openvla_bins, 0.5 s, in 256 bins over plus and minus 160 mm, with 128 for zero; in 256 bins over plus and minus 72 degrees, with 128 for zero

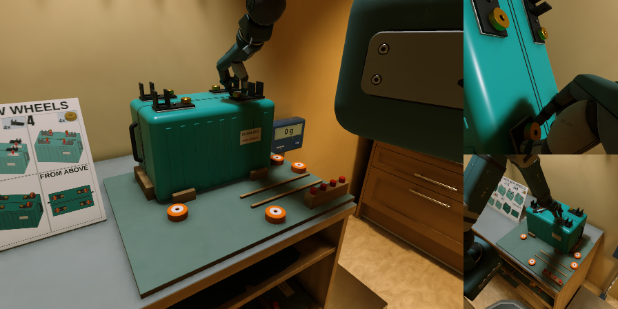R 14 -170 707, 22 72 66, -80 -26 54, 13, tips 15 27 125, 15 67 126, 6 43 74. Base. Camera 399, 1 -91 -41

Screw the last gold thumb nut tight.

128 128 128 128 128 128 0 129 145 122 130 111 122 128 128 123 128 128 128
